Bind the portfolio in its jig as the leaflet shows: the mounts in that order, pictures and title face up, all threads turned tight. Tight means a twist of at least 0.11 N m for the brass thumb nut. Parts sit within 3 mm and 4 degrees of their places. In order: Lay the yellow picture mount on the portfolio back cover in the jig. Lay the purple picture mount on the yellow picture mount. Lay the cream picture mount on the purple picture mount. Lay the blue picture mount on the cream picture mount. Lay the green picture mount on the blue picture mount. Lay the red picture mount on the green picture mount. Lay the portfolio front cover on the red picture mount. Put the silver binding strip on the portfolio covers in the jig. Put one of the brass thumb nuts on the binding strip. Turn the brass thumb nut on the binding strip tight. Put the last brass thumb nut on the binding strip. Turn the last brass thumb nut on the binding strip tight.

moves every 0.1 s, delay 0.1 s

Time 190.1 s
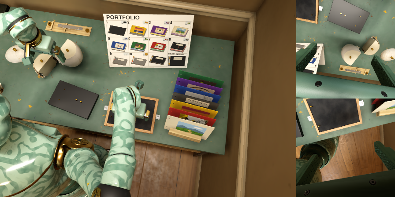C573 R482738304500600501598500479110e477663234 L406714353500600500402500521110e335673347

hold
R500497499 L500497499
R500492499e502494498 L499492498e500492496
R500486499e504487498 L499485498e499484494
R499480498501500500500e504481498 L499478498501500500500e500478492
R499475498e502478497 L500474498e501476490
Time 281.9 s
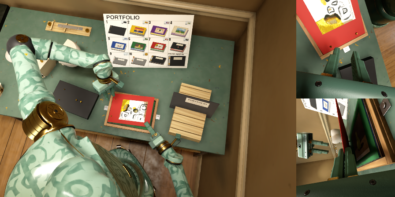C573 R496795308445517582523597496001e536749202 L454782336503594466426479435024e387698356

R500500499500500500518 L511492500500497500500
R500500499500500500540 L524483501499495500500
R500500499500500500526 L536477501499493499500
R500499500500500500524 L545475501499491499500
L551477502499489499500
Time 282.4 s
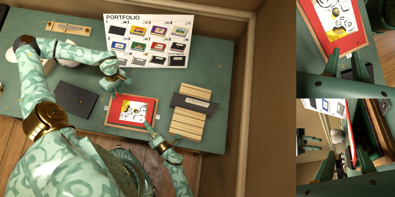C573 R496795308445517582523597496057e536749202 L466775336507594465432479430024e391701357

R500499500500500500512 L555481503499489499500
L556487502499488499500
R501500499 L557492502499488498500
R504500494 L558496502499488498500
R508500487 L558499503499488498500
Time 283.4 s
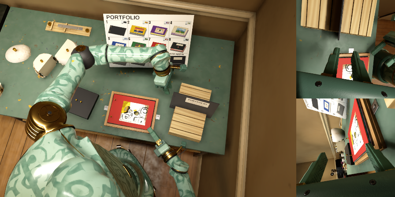C573 R502793299445517582523597495077e540746193 L525767339525591467466476409024e436719356

R503470496 L530501502500494498500
R501471497 L516501501500496499500
R500478498
R500488499 L500500501
hold
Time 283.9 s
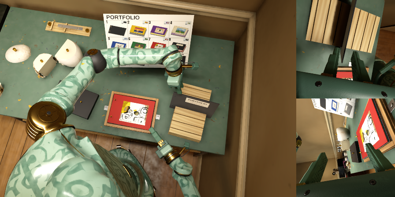C573 R504781297445517582523597495077e548740188 L536768339528591469473476407024e448720352

hold
R500499499
hold
L499501499
L499510498500501500500
L499520496500502500500
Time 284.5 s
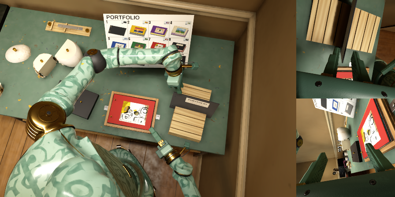C573 R504780297445517582523597496077e548739188 L536768339528591469473476407024e448720352

L499523494
L498520494
L498516496
L498513497
hold
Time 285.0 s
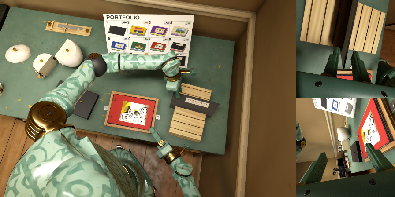C573 R504780297445517582523597496077e548739188 L535778337528591468472476407024e448724350

L500502499
hold
L499500500500500500476
hold
hold
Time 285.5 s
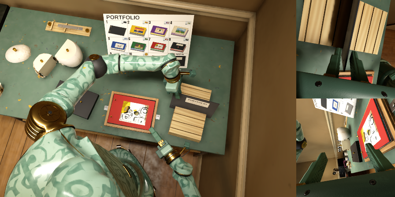C573 R504780297445517582523597496077e548739188 L535780337528591468472476407005e447725349

hold
L500500500
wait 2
R503497497504501500494 L501489503
R507494493509502500485 L502477505
R511491488512503500500e484514477 L503468507500500499500
R513488486515504500490 L502467507
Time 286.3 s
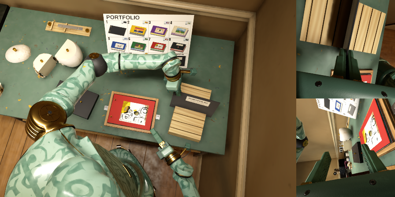C573 R505779295446512583523597501062e547741185 L536776338527591468472476407002e448723351

R514487484516504500500 L503462508
R515486483517504500490 L503457509
R516486483518504500500 L503453511
R516486483518505500492 L503450511e506477506
R514487484517504500500 L501448511499500500500
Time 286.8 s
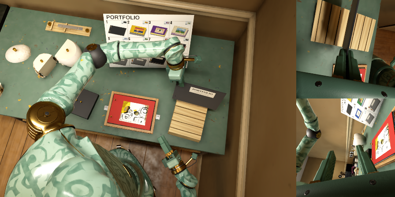C573 R513773287451488586524593527042e538747174 L537755342528591469472477407002e449712355

R513488485515504501496 L496449508497501501500
R510491488512503501500 L480465499491502502500
R507493491509502500500 L463483489484502504500
R503496495505501500500 L453495485481503505500
L451499483481503506500
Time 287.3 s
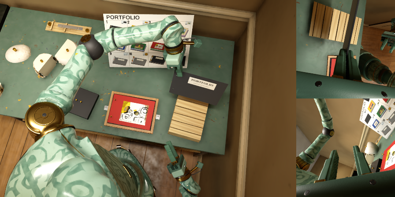C573 R519767280456467584526585547030e533750171 L529735343524587457471465411002e446704359

L452504482481503506500
L452508482481504506500
L451514483481504506500
L451519484481503506500
L455524485482503505500e466517494
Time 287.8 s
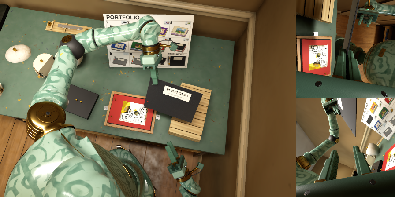C573 R520767280457466584526584548030e533750171 L504738335513570430471435430002e426709361

L458527485483503505500
L467523488487503504500
L475518492490502503500
L486510496
hold
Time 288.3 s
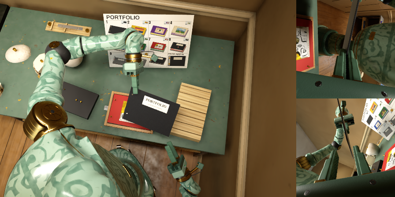C573 R519767280457466584526584548030e533750171 L486749329505550413474417451002e413715358

hold
hold
R496495509 L500500499499500500500
R492491518500499499500
R491490522
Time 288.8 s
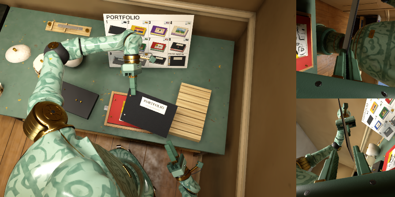C573 R518766282457466583526584548030e533750172 L484750328504548413474416452002e412716358

R491492519
R492493515
R494495511
R496497506 L500499500
hold
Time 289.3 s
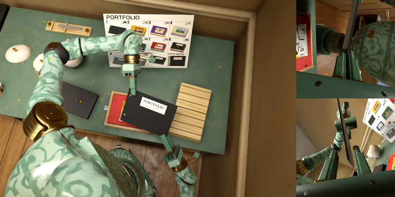C573 R515762290456466583526584548030e533751178 L484750328504548413474416452002e412716358

hold
R500500499500499500470
hold
hold
R500499499500500500500
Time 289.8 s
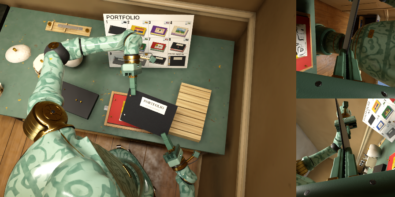C573 R515762291455466583526584548002e533751179 L484750328504548412474416453002e412716358

hold
hold
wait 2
L499500500501500500522
hold
hold
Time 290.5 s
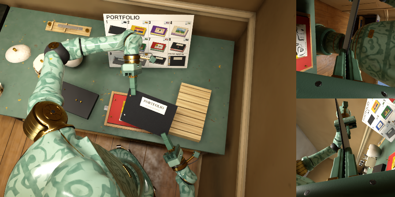C573 R515762290455467583526584548002e533751178 L484750328504548412474416453017e412716358

hold
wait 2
R497503496
R494509487500500500500
R491516487496499500500
R489519498490498500500
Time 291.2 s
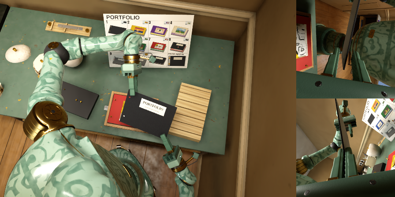C573 R514764288455467583526584548002e532751177 L484750329504548413474416452024e412716358

R488519511486497500500 L497503500502501499500
R488518519484497501500 L492508502505503498500
R489518522483497501500 L486514503509505496500
R490517522483496500500 L482518504512507494500
R490516522483496500500 L480521504513509493500
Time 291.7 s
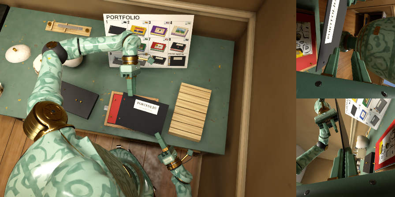C573 R508774294452487587524593527002e535750180 L481753329502554416469420448024e410715358

R490516521484497500500 L479521504514509493500
R490518520485497500500 L479521504514509493500
R491521517486497500500 L479521505514509493500
R494523512489498500500 L479521505514509493500
R497523507494499500500 L479521505514508493500
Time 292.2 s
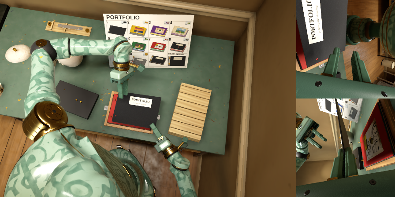C573 R502784305446512583523597501002e542745194 L471765331499573432451440437024e401710358

R499516502 L480521505514508493500
R499508499 L480521505514509493500
L480519505514509493500
R500500499500500500500 L481518505513508494500
L484516504512507494500
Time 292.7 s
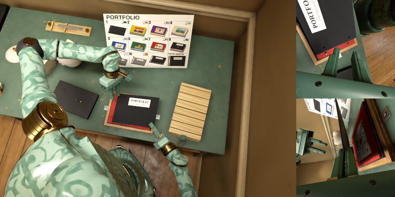C573 R502791306445516582523597496002e540746199 L460776334500588453434465434024e391704356

R500499500 L487513503509505495500
L491508502506504497500
hold
hold
L500500500
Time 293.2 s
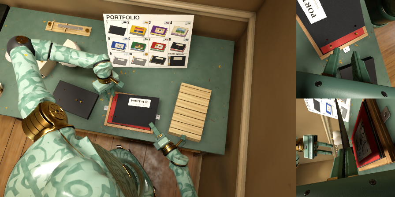C573 R502791306445517582523597496002e540746199 L454782336503594466426479436024e387699355

hold
R496500500
R489501502
R485502504500499500500
R486501504
R491501502
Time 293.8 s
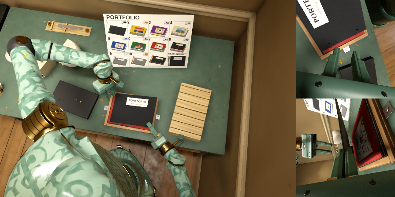C573 R498792307445517582523597496002e538747200 L454782336503594466426479436024e387700355

R496503501
R499504500
R500504500
R500505500
R500505500
